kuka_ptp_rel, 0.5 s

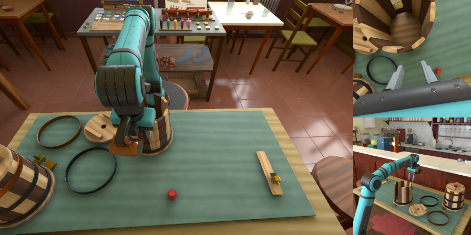R joints -23 18 69 1 102 9, 747 289 218, -15 -4 -99, -23 97 0, 46. Base. Camera 1003 485 661, -62 -18 -76, -32 95 3

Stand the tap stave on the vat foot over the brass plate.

PTP_REL {A1 -8.35, A2 -0.47, A3 1.34, A4 -3.20, A5 -13.31, A6 7.72}
GRIP(36.9)
